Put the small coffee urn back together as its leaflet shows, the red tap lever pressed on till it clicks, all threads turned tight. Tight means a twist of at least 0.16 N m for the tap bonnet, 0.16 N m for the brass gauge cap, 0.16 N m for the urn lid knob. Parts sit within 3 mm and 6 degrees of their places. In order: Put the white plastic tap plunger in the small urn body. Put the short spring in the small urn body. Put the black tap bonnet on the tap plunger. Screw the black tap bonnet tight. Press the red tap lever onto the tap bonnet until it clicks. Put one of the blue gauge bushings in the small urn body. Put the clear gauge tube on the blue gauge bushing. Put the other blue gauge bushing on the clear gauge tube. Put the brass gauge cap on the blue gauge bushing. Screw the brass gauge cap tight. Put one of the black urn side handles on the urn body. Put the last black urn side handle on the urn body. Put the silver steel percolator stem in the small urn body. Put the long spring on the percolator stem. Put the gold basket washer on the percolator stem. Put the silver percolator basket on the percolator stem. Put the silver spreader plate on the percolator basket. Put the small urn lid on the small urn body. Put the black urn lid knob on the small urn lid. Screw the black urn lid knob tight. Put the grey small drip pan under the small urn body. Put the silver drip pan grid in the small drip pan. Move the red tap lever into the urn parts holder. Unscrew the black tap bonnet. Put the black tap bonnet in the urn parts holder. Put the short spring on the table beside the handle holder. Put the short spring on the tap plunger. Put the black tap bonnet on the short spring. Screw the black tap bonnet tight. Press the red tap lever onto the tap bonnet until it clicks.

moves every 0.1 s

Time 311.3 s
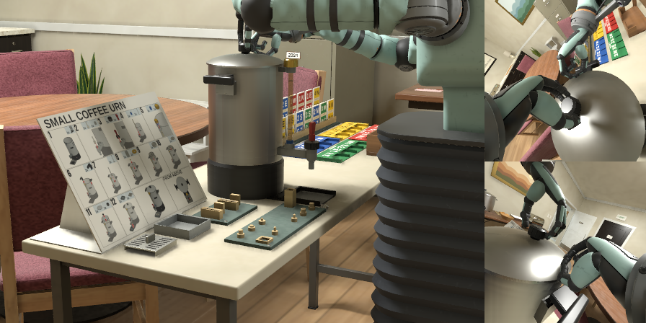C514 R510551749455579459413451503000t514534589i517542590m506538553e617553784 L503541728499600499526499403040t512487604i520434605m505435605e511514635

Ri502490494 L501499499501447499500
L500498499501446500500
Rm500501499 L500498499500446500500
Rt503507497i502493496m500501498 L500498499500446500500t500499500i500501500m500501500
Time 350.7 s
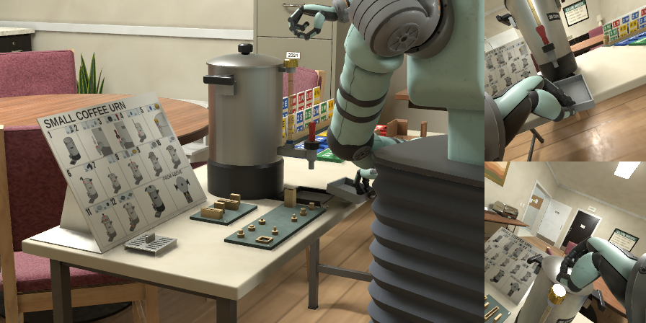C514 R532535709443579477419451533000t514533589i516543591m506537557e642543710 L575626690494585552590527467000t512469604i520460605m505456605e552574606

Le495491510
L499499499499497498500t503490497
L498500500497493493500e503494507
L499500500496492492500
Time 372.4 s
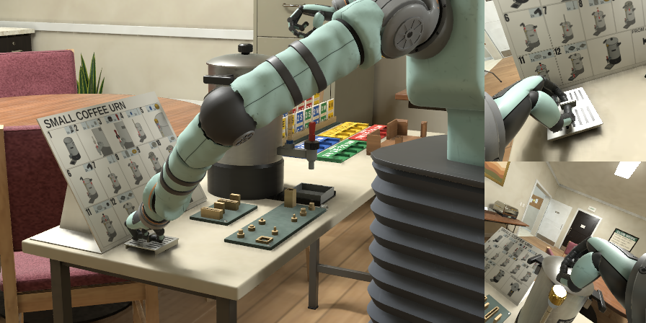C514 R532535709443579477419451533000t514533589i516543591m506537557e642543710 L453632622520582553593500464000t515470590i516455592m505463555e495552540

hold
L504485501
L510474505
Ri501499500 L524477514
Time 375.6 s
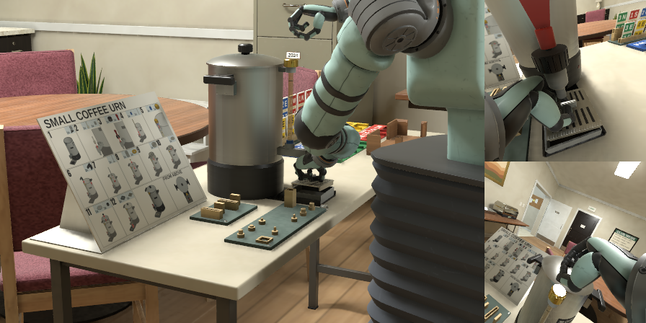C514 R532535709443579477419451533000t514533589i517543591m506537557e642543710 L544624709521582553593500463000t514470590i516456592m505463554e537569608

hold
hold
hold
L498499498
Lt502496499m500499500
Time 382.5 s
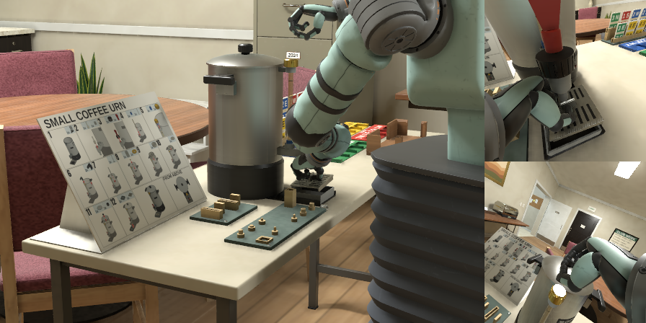C514 R532535709443579477419451533000t514533589i517542591m506537557e642543710 L543624709530580552590494457000t515470590i516455592m505462554e532568607

hold
hold
L499500499496498499500
L499502498493496499500
L499503498494496500500
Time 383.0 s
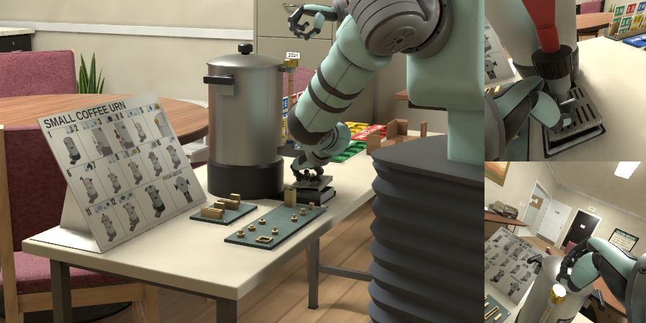C514 R532535709443579477419451533000t514533589i517542591m506537557e642543710 L543625709530582548591491460000t515470590i516455592m505462554e534567609

L499504499
L500506498
L500506498e502496505
L501505498e501495506
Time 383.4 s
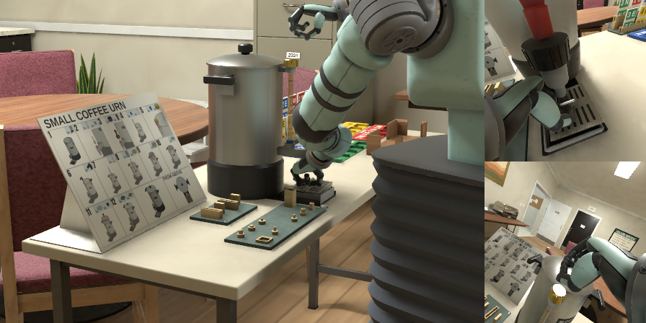C514 R532535709443579477419451533000t514533589i517542591m506537557e642543710 L543628709529584547592490462000t514470590i516455591m505462554e535566611

L501506498e502497505
L501506498e503499503
L501506498e503500502
hold
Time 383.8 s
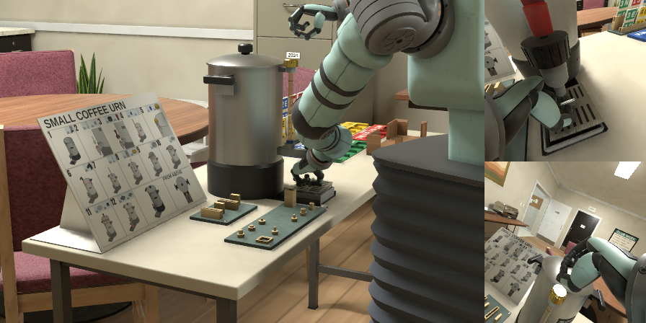C514 R532535709443579477419451533000t514533589i517542591m506537557e642543710 L543628709528583547592491461000t515470590i517455590m505462554e535565611

hold
L501497498
L501490498
L501489499
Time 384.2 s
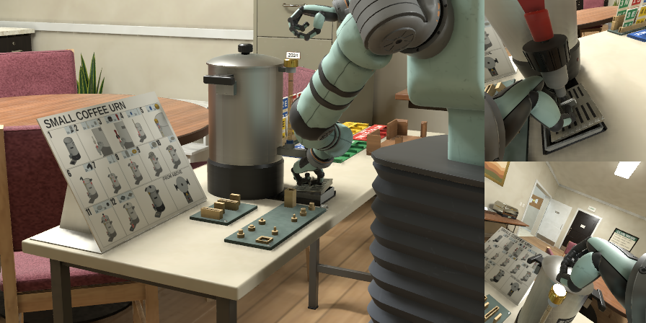C514 R532535709443579477419451533000t514533589i517543591m506537557e642543710 L543627709529584547592490462000t515470590i516455592m505462554e534565611

hold
hold
hold
L500501496500499499500
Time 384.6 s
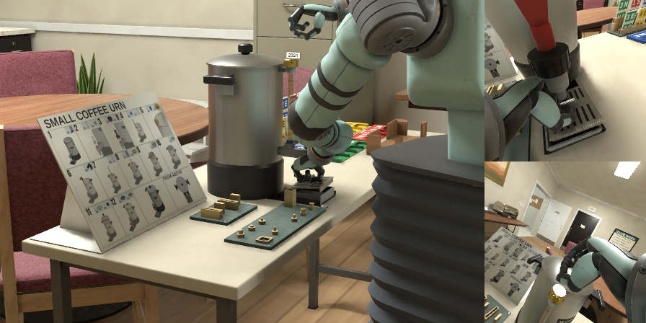C514 R532535709443579477419451533000t514533589i517542591m506537557e642543710 L544625709529584547592490462000t515470590i516455592m505462554e533565610

L499504495500499498500
L499505497
L500506498
L501505500
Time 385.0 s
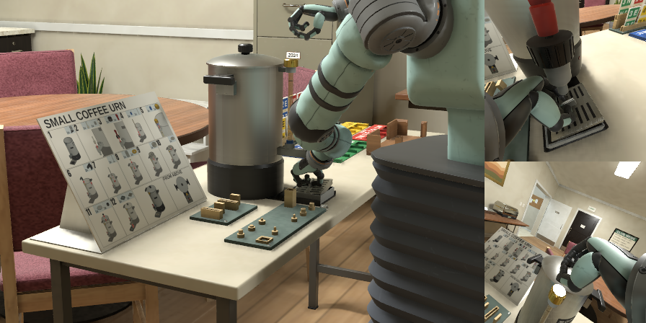C514 R532535709443579477419451533000t514533589i517543591m506537557e642543710 L543628708530583547592488462000t514470590i516455592m505462554e534566610

L500504501
hold
hold
hold
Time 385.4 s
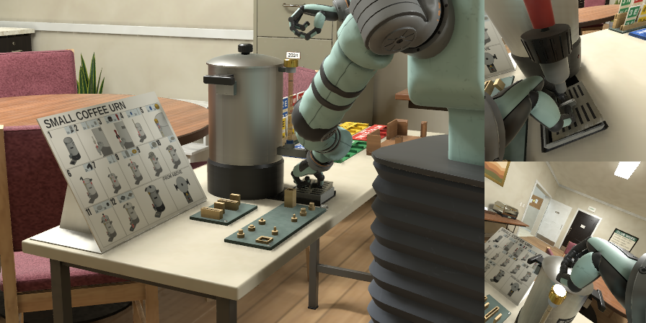C514 R532535709443579477419451533000t514533589i517542591m506537557e642543710 L544629709530583547592489462000t514471590i516456591m505462554e535566611

hold
L500495499
L500490499
L500487499
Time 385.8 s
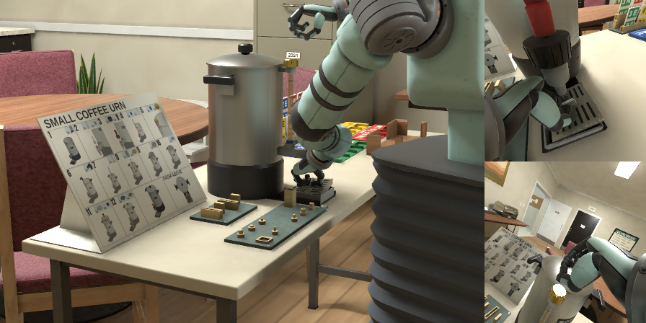C514 R532535709443579477419451533000t514533589i517543591m506537557e642543710 L544627709530583547592488463000t514470590i516455592m505462554e534566610

L500487498
L500491498
hold
hold
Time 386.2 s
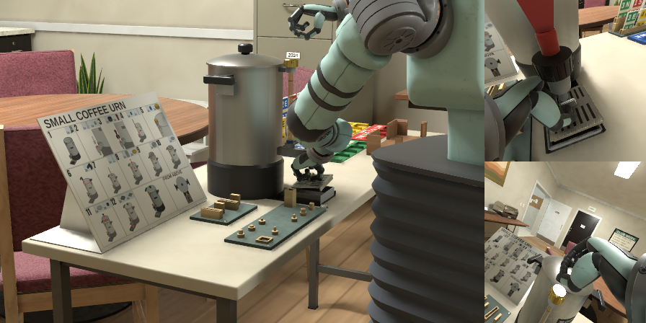C514 R532535709443579477419451533000t514533589i517543591m506537557e642543710 L543624709530583547592488463000t514470590i516455592m505462554e533566610

hold
L500499497499499507500
L500500495498499513500e508498506
L500502496498499511500e507496507
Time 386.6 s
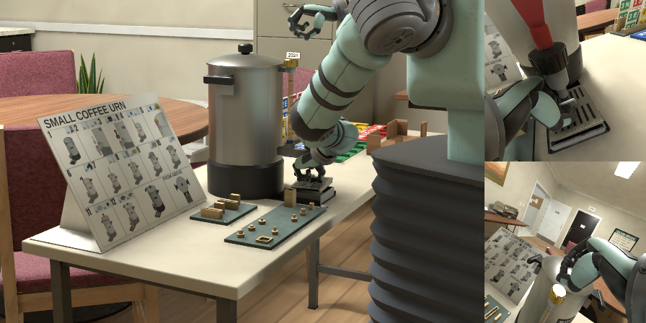C514 R532535709443579477419451533000t514533589i517543591m506537557e642543710 L543625708519587545593499463000t514470590i516455592m505462554e535566611

L499505497499499507500e506496507
hold
hold
hold
hold
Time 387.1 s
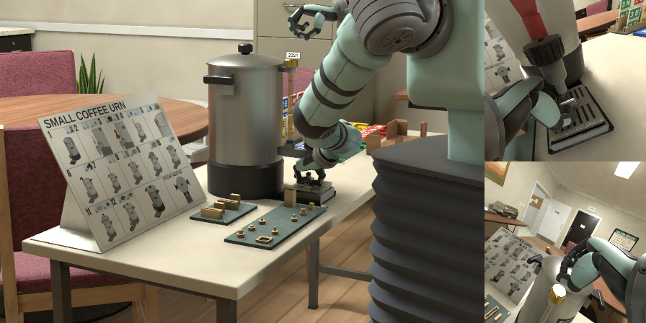C514 R532535709443579477419451533000t514533589i517543591m506537557e642543710 L543627707515588545593502464000t514470590i516455592m505462554e536565612

L500502498
L500506498500499500500e505497505
L500507499t501497499i501505497e505495507
L500505499e504496506
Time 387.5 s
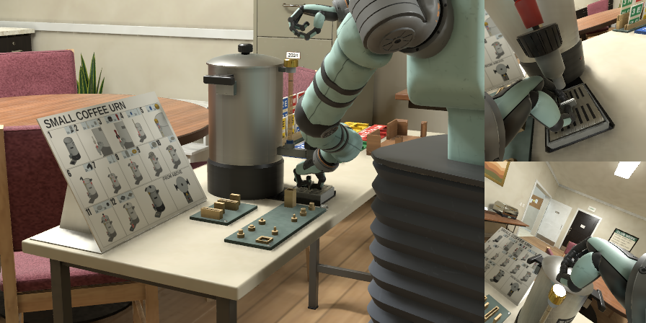C514 R532535709443579477419451533000t514533589i517542591m506537557e642543710 L543630707515588545594502465000t514470590i517455592m505462554e537564613

L500502498
hold
hold
hold
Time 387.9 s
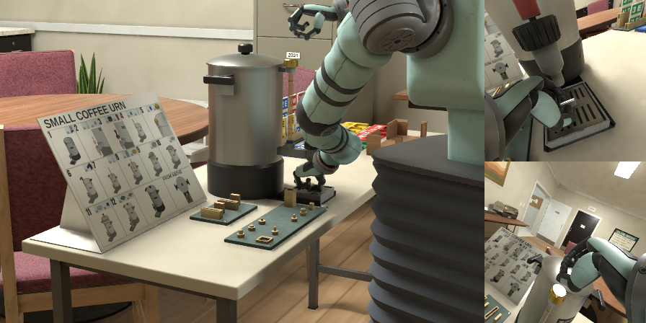C514 R532535709443579477419451533000t514533589i517543591m506537557e642543710 L543631707515588545594502465000t515470591i517456592m505462554e538564614

L500499499
Li500504498
Lt500499499i500501499e500496504
Lt500501500i500499500
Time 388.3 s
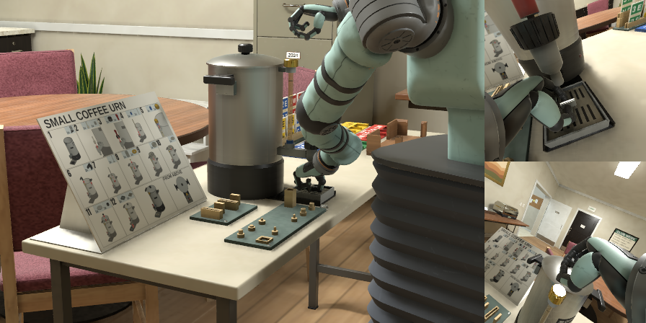C514 R532535709443579477419451533000t514533589i517542591m506537557e642543710 L543631708515588545594502465000t515470590i517455592m505462554e538563614

L499498499t500502500
Lt500502500i500498500
Lt500503500i500497500
Lt500506501i500493500m500500501
Lt500508501i499490500m500501504
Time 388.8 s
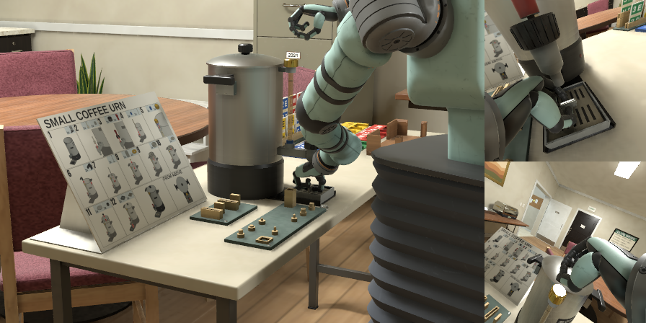C514 R532535709443579477419451533000t514533589i517542591m506537557e642543710 L542631708515588545594502465005t515474591i517451592m505462555e538563615

Li498492500m500500505
Lt499504500m500500505
L500496497i498498500m500500504
L499486492t499502499
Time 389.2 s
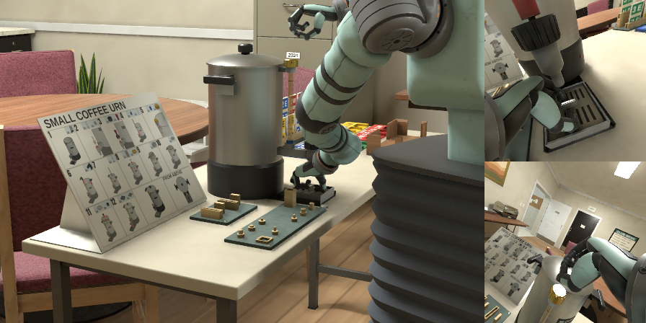C514 R532535709443579477419451533000t514533589i517543591m506537557e642543710 L542630707515588545594502465014t514480591i515444592m505463560e537563614

L498474490t500499500
L505466504t500498500m500500501
L513466521e510483520
L516475526e517476528
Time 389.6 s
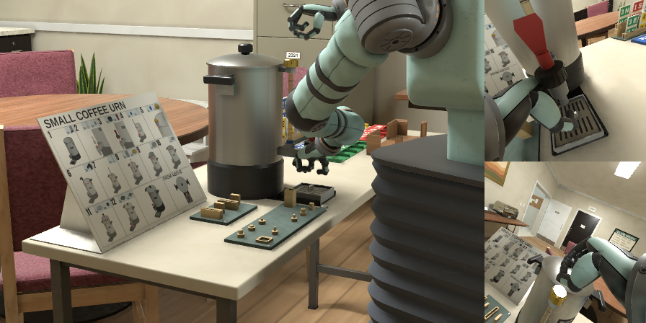C514 R532535709443579477419451533000t514533589i517543591m506537557e642543710 L544618710515588545594502465013t514479591i514443592m505463562e533560615

L516483524e519475527
L510488516
hold
hold
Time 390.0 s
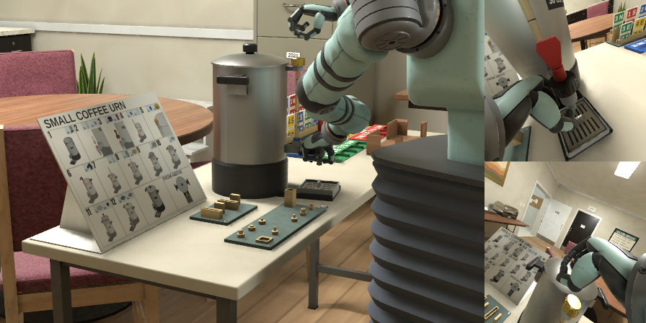C514 R532535709443579477419451533000t514533589i517543591m506537557e642543710 L548615716515588545594501466013t514478591i514443592m505463562e538554622

hold
Li500500499
hold
hold
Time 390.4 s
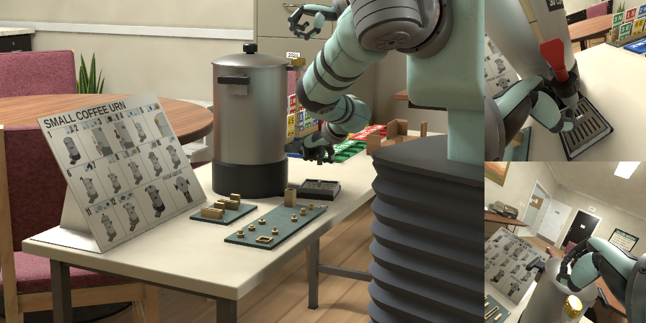C514 R532535709443579477419451533000t514533589i517543591m506537557e642543710 L548614716515588545594502465012t514478591i514443591m505463562e538554622

B500499501
B501497502
B501495503
B501494503
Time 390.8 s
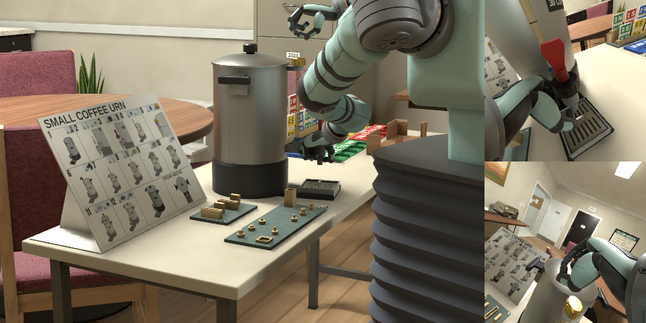C514 R532535709443579477419451532000t514533589i517543591m506537557e642543711 L548614717515588545594502466012t514478591i514444591m505463562e539554623

B501493504
Li500499501 B502492505
B502491505
B502491505
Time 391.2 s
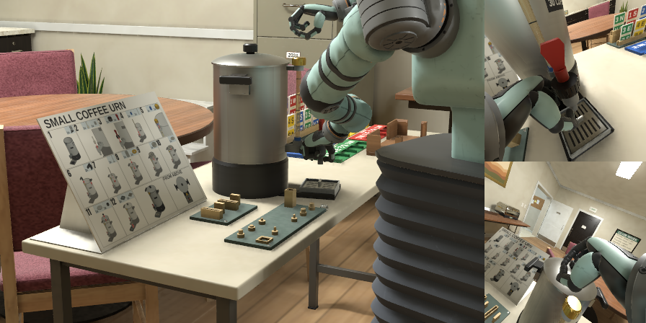C514 R533535711444579476419451531000t514533589i517542591m506537557e643543714 L549614719514588546595502468012t514478591i514444591m505463562e541554624

B502490505
B502490506
B502490506
B502491505
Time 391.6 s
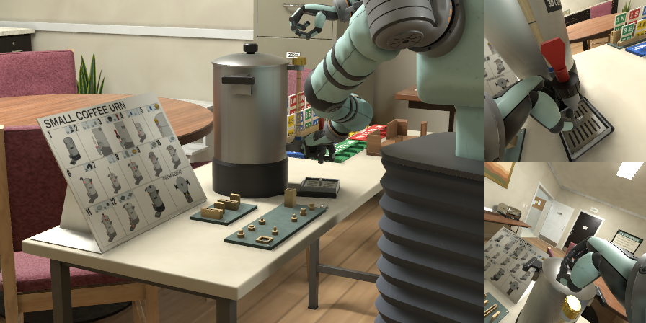C514 R533535713444579475418451530000t514533589i517543591m506537557e643543718 L549614721513588546595502469012t514478591i514444592m505463562e543554627

B502491505
B501492505
B501493504
B501494503
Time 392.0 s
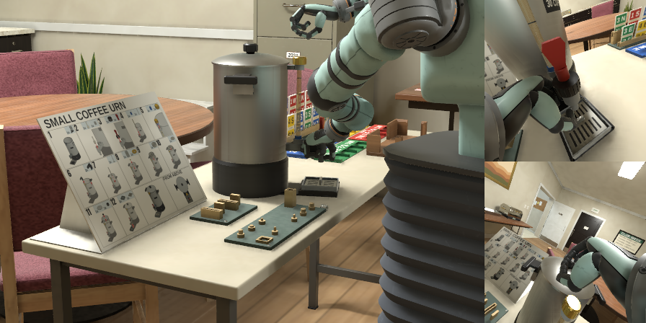C514 R534535715444579474418451529000t514533589i517542591m506537557e644543722 L550614723512588546596502471012t514478591i514444592m505463562e544554629

B501496502
Li500498500 B501497502
hold
hold
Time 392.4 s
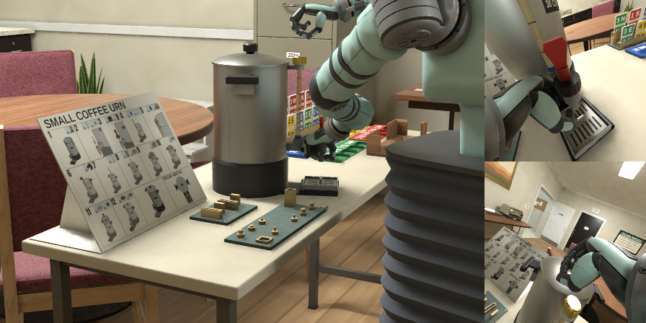C514 R534535716444579474417451528000t514533589i517543591m506537557e644543723 L550614724512588546596502471012t514478591i514444591m505463562e545554629

B500499501
B500497502
B501495502
B501494503
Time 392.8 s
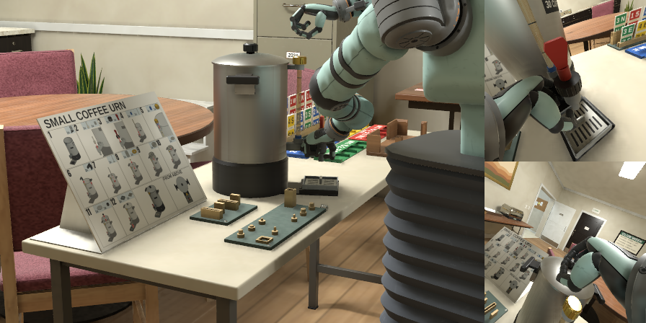C514 R534535716445579474417451528000t514533589i517542591m506537557e644543724 L550614725512588546596502471013t514478591i514443591m505463562e546554630

Li500499501 B501493504
B502492505
B502491505
B502491505
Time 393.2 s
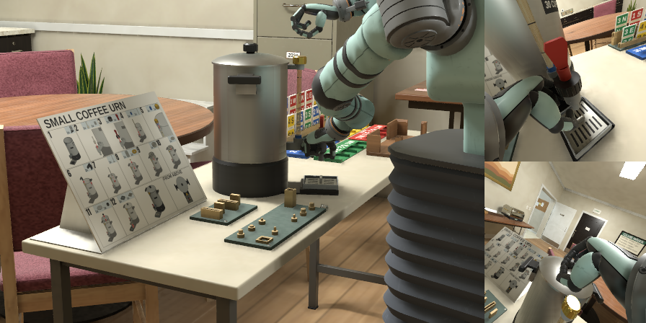C514 R534535718445579473417451527000t514533589i517542591m506537557e644543728 L550614727511588546596502473013t514478591i514443592m505463562e547554632

B502490506
B502490506
B502490505
Li500499500 B502491505
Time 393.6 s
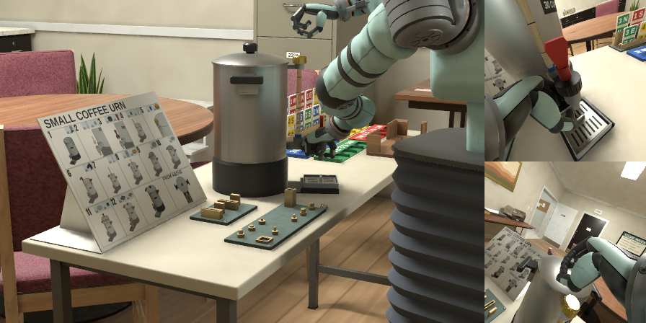C514 R535535720445579472416451525000t514533589i517542591m506537557e644543732 L550614729510588547597502475013t514478591i514443592m505463562e549554634

Li501500500 B502491505
B502492504
B501493504
B501494504
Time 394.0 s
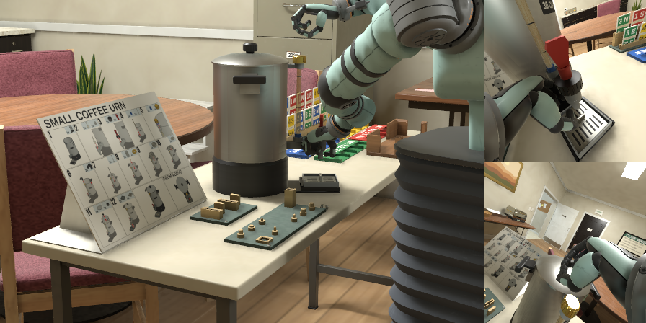C514 R535535723446579471416451524000t514533589i517542591m506537557e645543735 L550614731510588547597502476013t514478591i514443592m505463562e551554637

B501496503
B500498501
B500499500
Li500500499 B500499501
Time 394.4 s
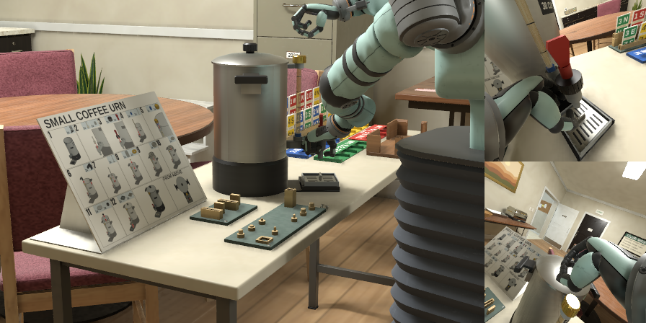C514 R535535723446579471416451524000t514533589i517542591m506537557e645543736 L551614732509588547597502477013t514478591i514443592m505463562e551554637

B500498501
B501497502
B501496503
B501494503
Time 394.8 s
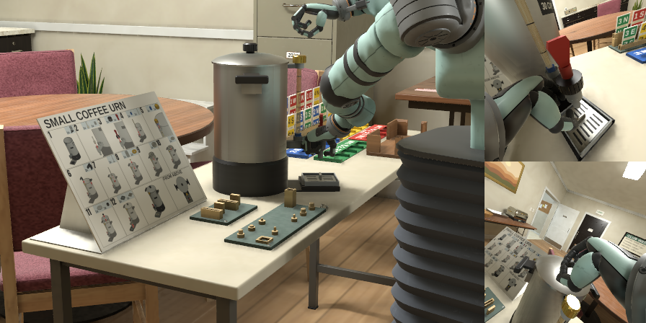C514 R535535724446579471416451523000t514533589i517543591m506537557e645543738 L551614733509588547597502477013t514478591i514443591m505463562e552554638

Li500500501 B502493504
B502492505
B501491505
B502490505
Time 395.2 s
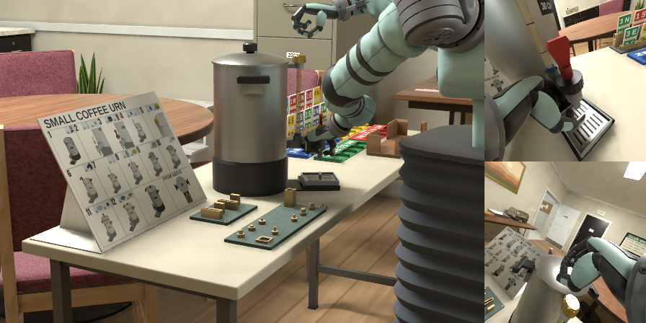C514 R535535725447579470415451522000t514533589i517543591m506537557e645543741 L551614735509588547598502479012t514478591i514444591m505463562e553554640

B502490505
B502490506
B502490506
B502491505
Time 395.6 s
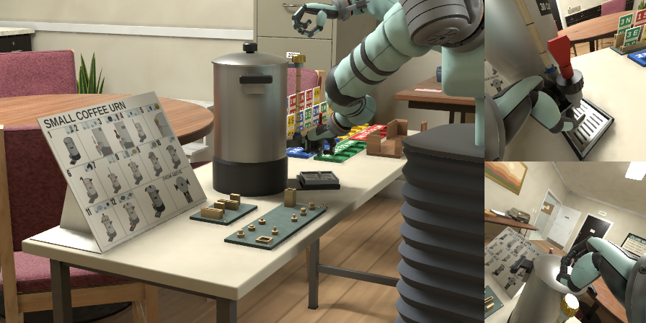C514 R536535728447579469415451520000t514533589i517543591m506537557e645543745 L551614737508588547598502481012t514478591i514443592m505463562e555554643

B502492505
B502492504
B501493504
B501494503
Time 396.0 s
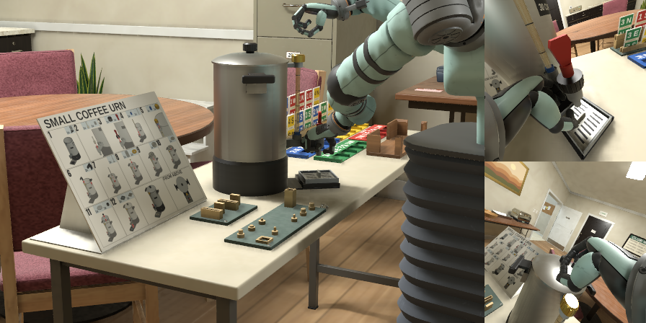C514 R536535730448579468415451519000t514533589i517543591m506537557e645543748 L551614739507588547598502482013t514478591i514443592m505463562e556554645

B501495502
B501497502
hold
hold
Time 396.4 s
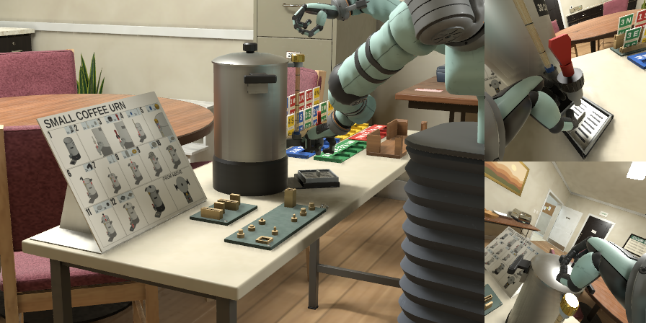C514 R536535731448579468415451519000t514533589i517542591m506537557e645543750 L551614741507588547598502482013t514478591i514443592m505463562e557554646

B500498501
B500497502
B501496503
B501494503
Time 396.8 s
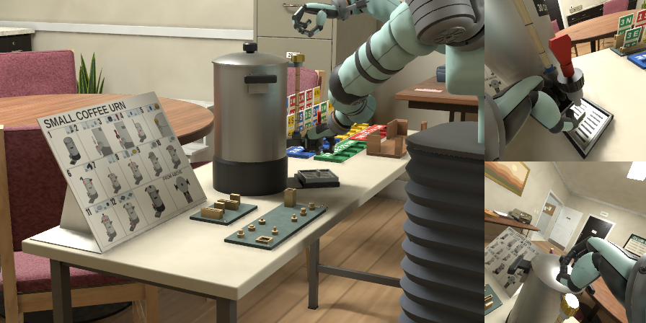C514 R536535731448579468415451518000t514533589i517542591m506537557e645543751 L551614741507588547598502483013t514478591i514443592m505463562e557554646

B501493504
B502492505
B502491505
Li501501500 B502490505
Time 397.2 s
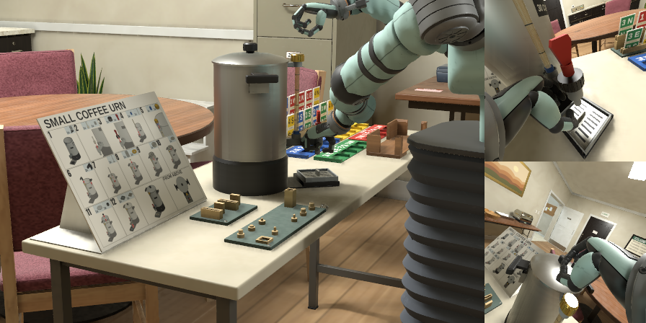C514 R536535733448579467414451517000t514533589i517543591m506537557e644543754 L551614743506588547599502484013t514478591i514443592m505463562e559554648

Li501501499 B502490505
B502490506
B502490506
B502491505
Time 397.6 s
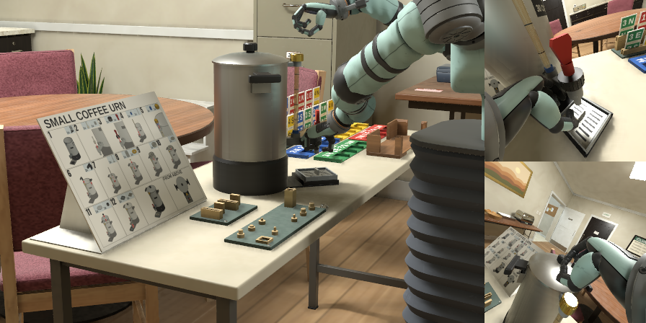C514 R536535735449579466414451516000t514533589i517543591m506537557e644543759 L551614745505588548599502486012t514478591i514443591m505463562e560554651

B502492505
B501492504
B501493504
Li500501501 B501494503
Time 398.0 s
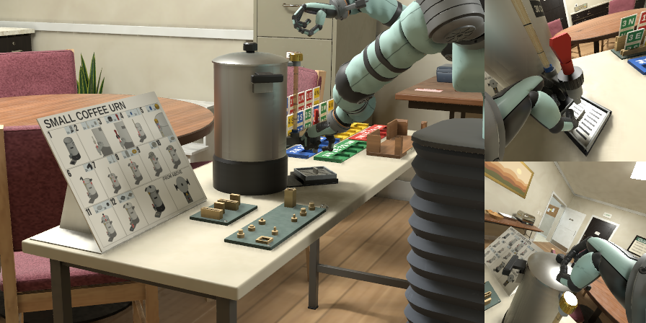C514 R537535737449579465414451514000t514533589i517543591m506537557e644543762 L551614747504588548599502488012t514478591i514443591m505463562e562554653

B501496502
B501497502
hold
hold
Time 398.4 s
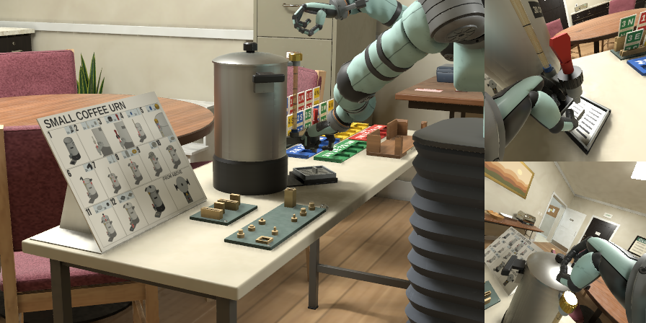C514 R537535738450579465414451514000t514533589i517543591m506537557e644543763 L551614749504588548599502488012t514478591i514444592m505463562e562554654

B500499501
B500497502
B501495503
B501494504
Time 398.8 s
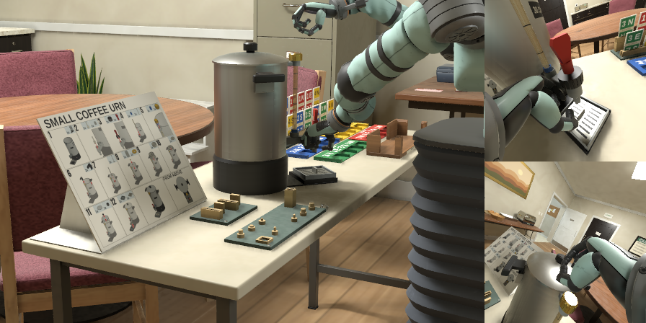C514 R537535738450579465414451513000t514533589i517543591m506537557e644543764 L551614749504588548599502488012t514478591i514444592m505463562e563554655

Li500499500 B501493504
B502492504
B502491505
B502490505
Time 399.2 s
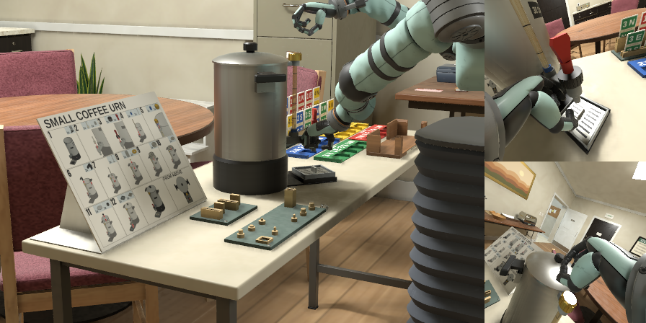C514 R537535740450579464414451512000t514533589i517543591m506537557e644543768 L551614751503588548599502490012t514478591i514444592m505463562e564554657

B502490505
B502490506
B502490506
B502491505
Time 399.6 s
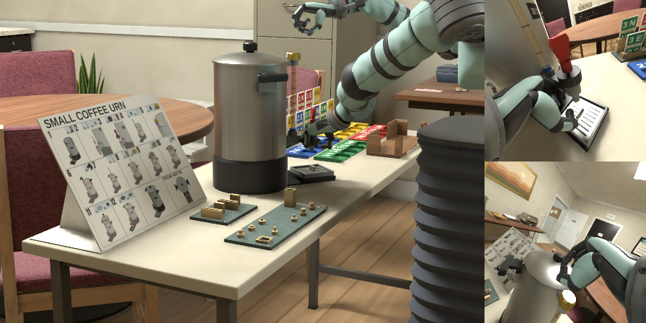C514 R537535742451579463413451511000t514533589i517543591m506537557e643543772 L551614753502588548600502492012t514478591i514444591m505463562e566554660

B502492505
Li500498500 B502492505
B501493504
B501495503
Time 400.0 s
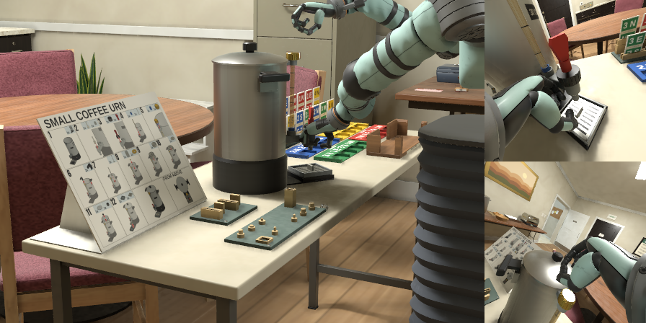C514 R537535744451579462413451510000t514533589i517542591m506537557e643543775 L551614756501588548600502493012t514478591i514443591m505463562e567554662

B501496502
hold
Li501500501
B500499501
